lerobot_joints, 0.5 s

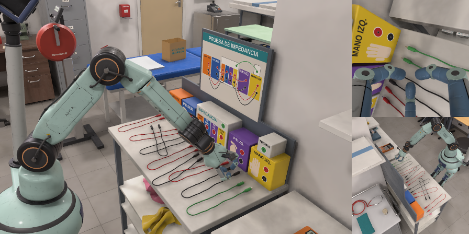R joints 26 28 102 -116 -9 -74, 580 -259 955, 59 -18 -79, -78 13 -62, 20, tips 0 -18 133, 15 9 133, -15 9 133. Torso joints 258. Camera -59 -963 1677, 44 77 -47, 87 -49 1
{"j1.pos": 25.5, "j2.pos": 27.7, "j3.pos": 102.3, "j4.pos": -115.7, "j5.pos": -9.0, "j6.pos": -74.1, "grip.pos": 14, "thumb_x.pos": 0.0, "thumb_y.pos": -17.9, "thumb_z.pos": 132.8, "index_x.pos": 15.4, "index_y.pos": 8.9, "index_z.pos": 132.6, "middle_x.pos": -15.4, "middle_y.pos": 9.1, "middle_z.pos": 132.7, "t1.pos": 257.8}

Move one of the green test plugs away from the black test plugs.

{"j1.pos": 27.1, "j2.pos": 39.4, "j3.pos": 86.5, "j4.pos": -133.3, "j5.pos": -23.5, "j6.pos": -66.6, "grip.pos": 14, "thumb_x.pos": 0.0, "thumb_y.pos": -17.8, "thumb_z.pos": 132.8, "index_x.pos": 15.2, "index_y.pos": 9.0, "index_z.pos": 133.2, "middle_x.pos": -15.2, "middle_y.pos": 8.8, "middle_z.pos": 133.2, "t1.pos": 257.8}
